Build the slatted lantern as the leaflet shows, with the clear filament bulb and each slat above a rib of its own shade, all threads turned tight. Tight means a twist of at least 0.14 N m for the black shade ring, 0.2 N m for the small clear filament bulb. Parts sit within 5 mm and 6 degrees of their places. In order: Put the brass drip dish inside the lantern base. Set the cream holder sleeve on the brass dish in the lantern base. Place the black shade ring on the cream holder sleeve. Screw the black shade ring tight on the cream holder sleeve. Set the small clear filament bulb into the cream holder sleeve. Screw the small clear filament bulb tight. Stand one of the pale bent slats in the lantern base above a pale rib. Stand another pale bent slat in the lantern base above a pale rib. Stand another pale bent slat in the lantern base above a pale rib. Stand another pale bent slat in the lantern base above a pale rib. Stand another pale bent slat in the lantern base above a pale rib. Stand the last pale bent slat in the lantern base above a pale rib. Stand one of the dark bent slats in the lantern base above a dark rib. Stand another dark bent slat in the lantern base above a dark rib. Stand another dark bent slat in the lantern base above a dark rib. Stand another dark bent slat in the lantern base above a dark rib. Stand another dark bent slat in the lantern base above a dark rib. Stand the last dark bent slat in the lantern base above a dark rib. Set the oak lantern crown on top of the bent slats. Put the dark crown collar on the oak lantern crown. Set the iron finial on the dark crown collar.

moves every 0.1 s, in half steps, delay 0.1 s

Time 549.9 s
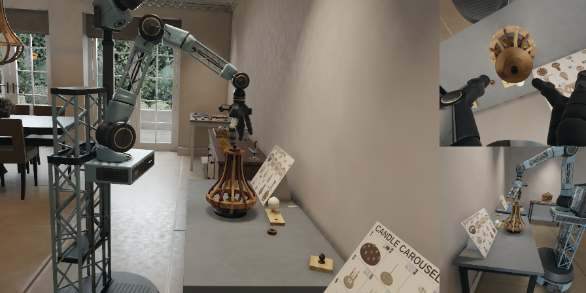C512 R523575664501600502539498592086t500440676i530624657m500549678r470625657e418457653

R569554412500536500500t500509500m500495500
R564572418500536500500t500509500m500495500
R560584422500536500500t500510500m500497500
R556594428498536500500t500511500e591552523
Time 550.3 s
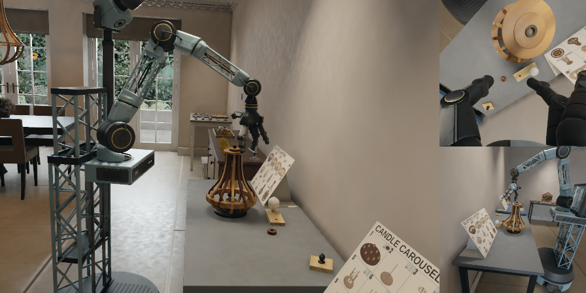C512 R537584646500600501561499579067t500449676i530624657m500540678r470625657e434464657

R552598432498536498500t500503500m500494499r500499501e591558521
R548602438500536498500t500509498i500495504m500483496r500496503e588562513
R546606441500534498500t500502500i500500499m500501500r500500499
R544608443498534498500t500503500i500501499m500501501r500501499
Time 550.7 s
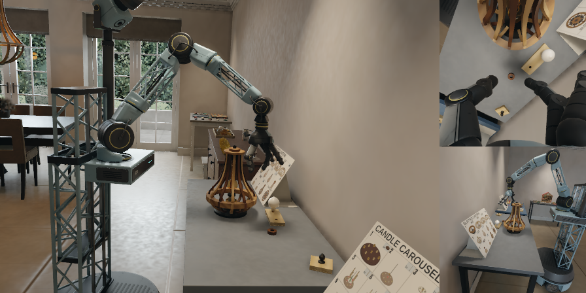C512 R548604632500600501580500560051t500457676i530624658m500532677r470624658e454476661

R540612447498532498500m500509502
R539614451500530498500e582576493
R537616453500530498500e580580492
R535614457500528498500e574582488
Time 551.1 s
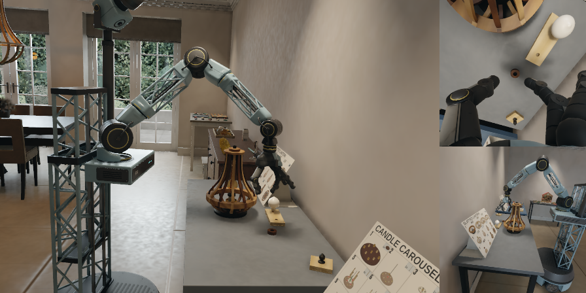C512 R557627621499600500592501540052t500460676i530625657m500536678r470625657e472491660

R531610461500524498500e566580484
R525594469500520498500e554568484
R517570479500514498500e536550489
R510544490500508498500
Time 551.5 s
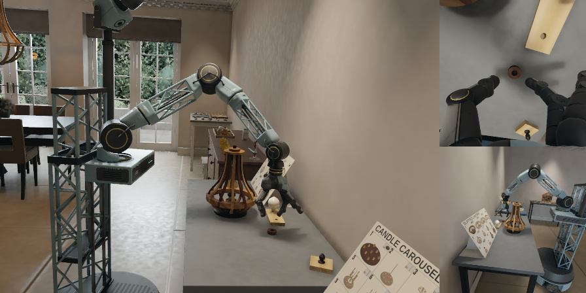C512 R564650612499600500597501523053t500460676i530625657m500537678r470625657e486508657

R504526494500504498500
R502512498
R500506500
hold
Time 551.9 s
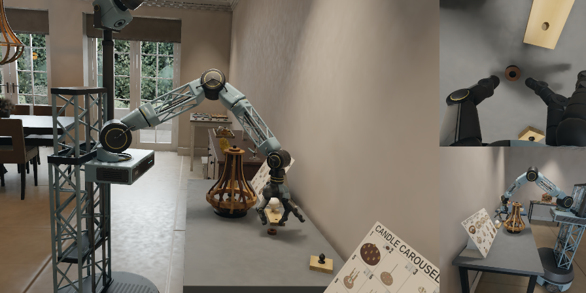C512 R565656611500600500598500519053t500460676i530625657m500537678r470625657e490513656

R500502500
hold
hold
hold
R498512500
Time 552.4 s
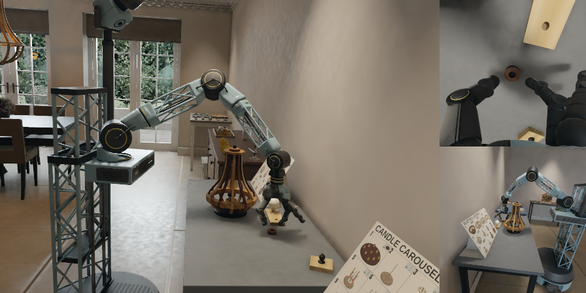C512 R566657611500600500598500519053t500460676i530625657m500537678r470625657e490513656

R498524500
R498534500
R500536500
R500530500
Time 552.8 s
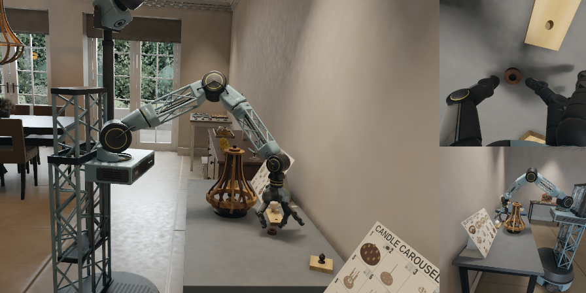C512 R565661611500600500598500519053t500460676i530625657m500537678r470625657e491516655

R500522500
R500510500
hold
hold
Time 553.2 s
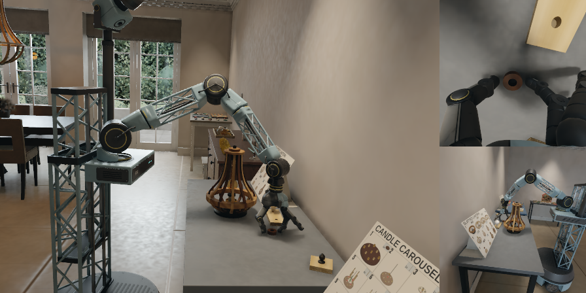C512 R565666611500600500598500519053t500460676i530625657m500537678r470625657e493519655

Rt500503500m500497500
Rt500507500m500493500
Rt500510500m500490500
Rt500511500m500488500
Rt500502500m500497500
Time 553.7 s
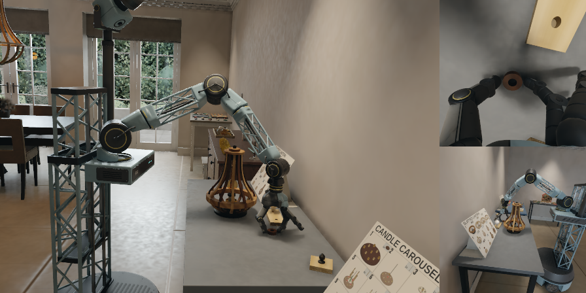C512 R565666611500600500598500519042t500466676i530625657m500531678r470625657e493519655

Rt500505499i500496504m500491498r500496504
Rt500509497i500493506m500485495r500493506
Rt500511496i500493506m500483494r500493506
Rt500513496i500492506m500483494r500492506
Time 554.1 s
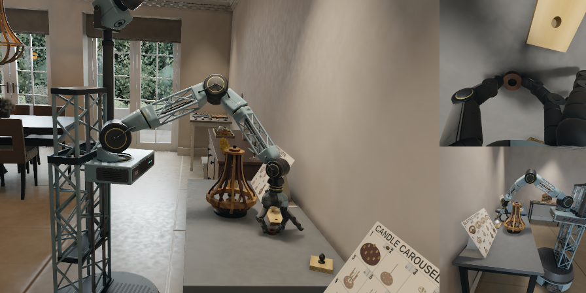C512 R565666611500600500598500519034t500469676i530622660m500527678r470622660e493519655

Rt500512497i500492506m500483495r500492506
Ri500492506r500492506
Ri500492505r500492505
Ri500492505r500492505
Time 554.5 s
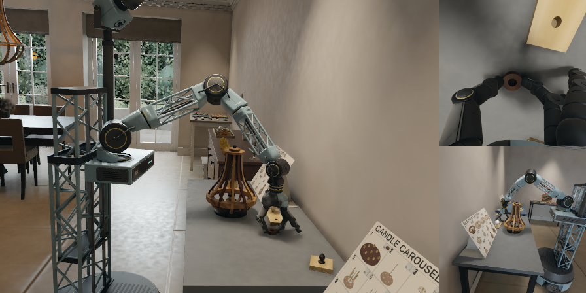C512 R565666611500600500598500519033t500470675i530612667m500526678r470612667e493519655

R500494500i500492505r500493504
R500482500i500492504r500493504
R496462502
R490444510i500496502r500495503e475464519
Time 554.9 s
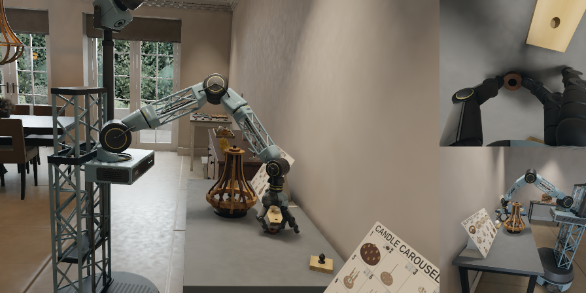C512 R565665611500600500598500519033t500470675i530603673m500527678r470603672e492518655

R483422521i500495502r500496502e461446527
R477400533e447430532
R469386539e435420532
R465382541e429420532
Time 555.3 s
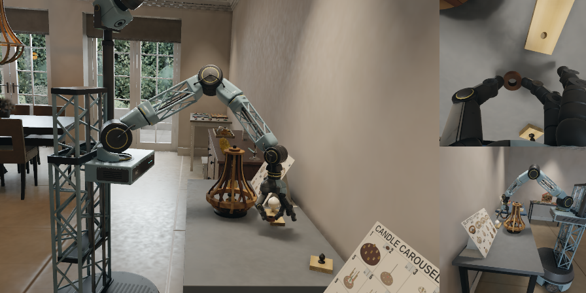C512 R562649615500600500598500519033t500470675i530596676m500527678r470598675e484506659

R463384545r500499500e423424530
R463384547e421428528
R460386551e417430525
R460388553r500498501e415432521
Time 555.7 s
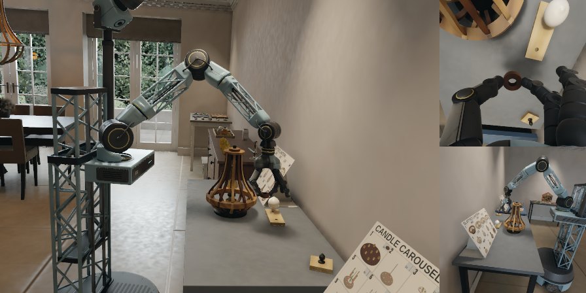C512 R554624624501600500598499519033t500470675i530595676m500527678r470596676e468490665

R456390555e412438517
R454392559e410440513
R450396564e408444509
R450400566e406448505
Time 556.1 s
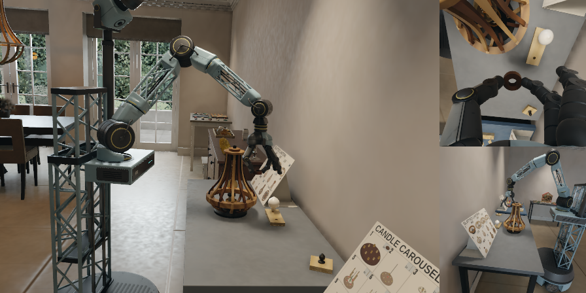C512 R545601636501600500598499519033t500470675i530595676m500527678r470595677e449476668

R446406572e406452499
R440412578500500502500e406454493
R436426582
R433444586
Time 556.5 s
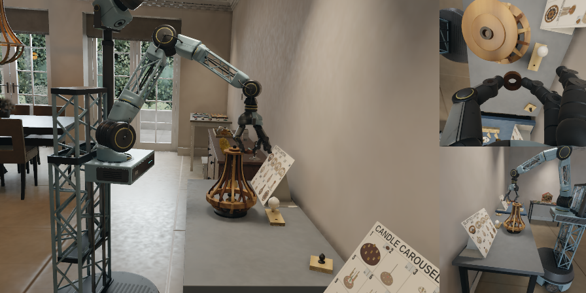C512 R533581650501600500598499519033t500470675i530595676m500527678r470594677e429465668

R440472578
R456500557
R475516533
R488518514
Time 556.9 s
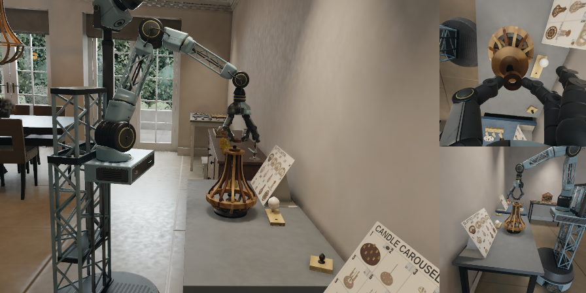C512 R521575666501600500598499519033t500470675i530595676m500527678r470594677e415459665

R496512504
hold
R500502500
hold
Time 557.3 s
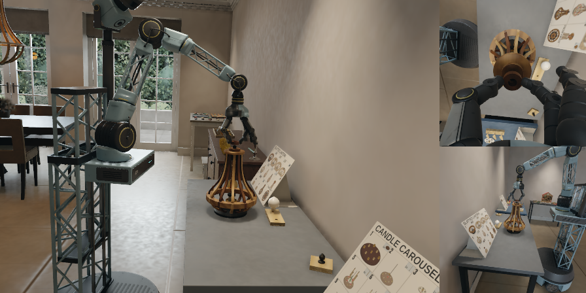C512 R520577667500600500598500519033t500470675i530595676m500527678r470594677e415459666

hold
R500500500
hold
R500502500
R500506500500500498500
R500508500
R498508500
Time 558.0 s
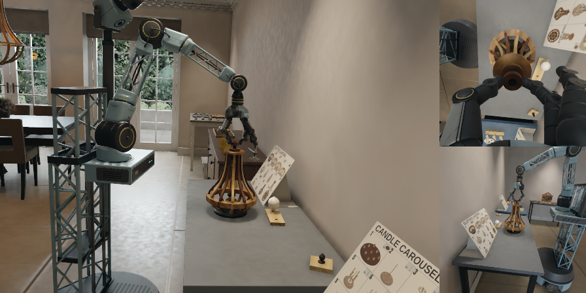C512 R520578668500600500598500519033t500470675i530595676m500527678r470594677e415459666

R500508500
R500508500
R500506500
hold
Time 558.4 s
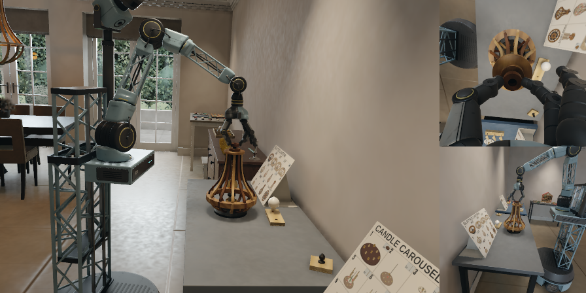C512 R519580668501600500598499519033t500470675i530595676m500527678r470594677e415460666

hold
hold
R500508500e500504512
R500514500
R500512500
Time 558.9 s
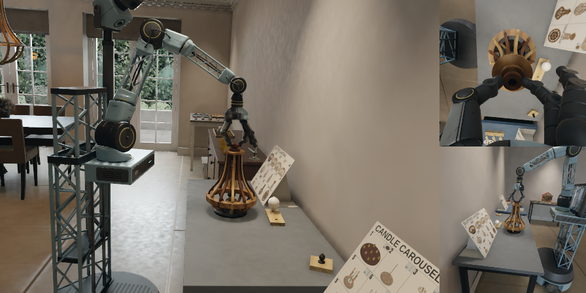C512 R519581668501600500598499519033t500470675i530595676m500527678r470594677e416460667

hold
R500500498
hold
Rt500508498m500487496
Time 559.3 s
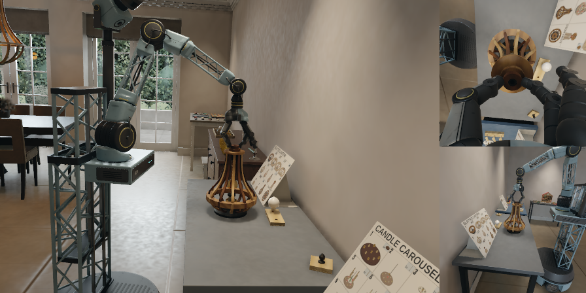C512 R520582668501600500598499519033t500470675i530595676m500527678r470594677e416461668

Rt500503499m500495499
Rt500499500m500501500
hold
Rt500499500
Rt500499500m500501500
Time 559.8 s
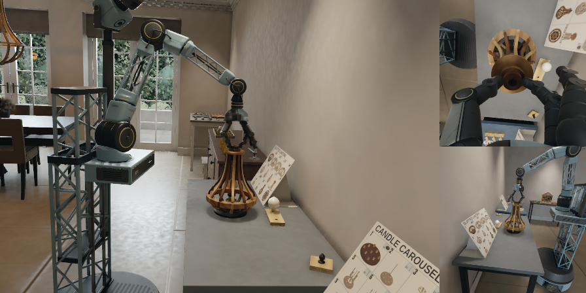C512 R520582668501600500598499519037t500469676i530595676m500529678r470594677e416461668

Rt500497500m500503500
Rt500492500i500510495m500508500r500510495
Rt500492500i500519489r500517491
Rt500495500i500520488r500523486
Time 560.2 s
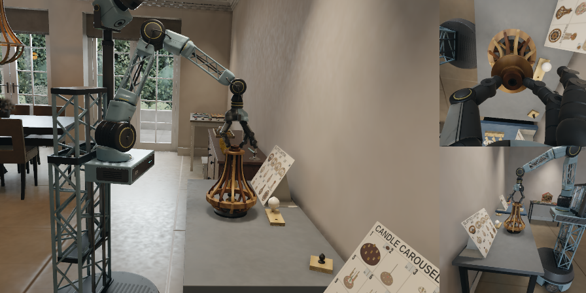C512 R520582668501600500598499519046t500464676i530600674m500533678r470599674e416461668

Ri500518488r500519487
Ri500511492
Ri500508494r500507494
Ri500505496r500504496
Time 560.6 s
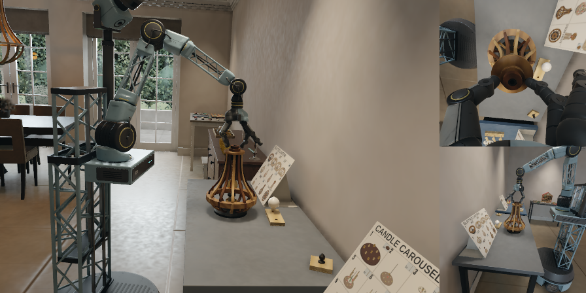C512 R520582668501600500598499519052t500461676i530620661m500537678r470620661e416461668

Rr500503497
Rr500504497
hold
R500498500t500501500m500498500r500503497
R500486500t500505500m500495500
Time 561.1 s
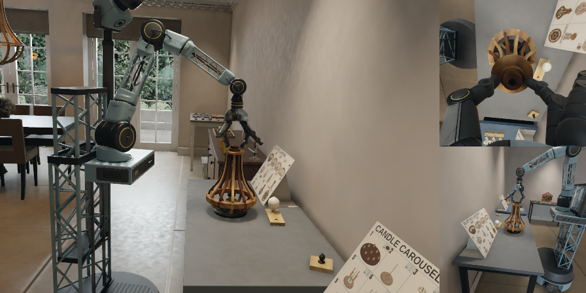C512 R520582668501600500598499519053t500461676i530625657m500537678r470624658e416461668

R502470498t500508500m500495500
R508454488500498500500t500505500m500495500
R517448473500496500500t500505500m500495500
R536464445500492500500t500501500m500498500
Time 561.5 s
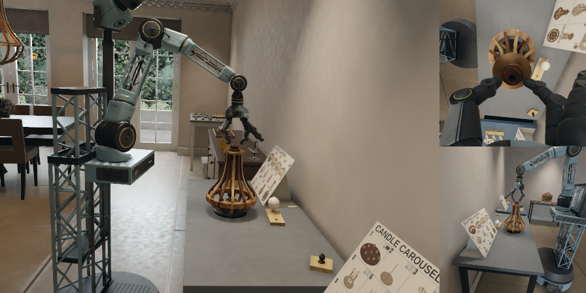C512 R520577667501600500598499519042t500467676i530625657m500532678r470625657e415459666

R554486420500488500500t500506499i500498501m500490498r500497502
R563510404500488500500t500501500i500500499m500498500r500501500e566522504
R567524400500486500500t500502500i500501499m500496499r500501500
R565536400498486500500m500502501
